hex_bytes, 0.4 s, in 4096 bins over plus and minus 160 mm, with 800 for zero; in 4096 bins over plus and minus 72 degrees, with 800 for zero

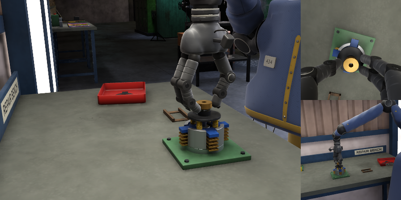R 115 223 777, -1 100 -1, -91 -1 -42, 41, tips 0 -32 176, 15 31 178, -15 31 178. Base. Camera 347, -1 27 96, 100 4 0

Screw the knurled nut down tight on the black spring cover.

7FC80280480180180BEB280087F80880076080180075D801800800800
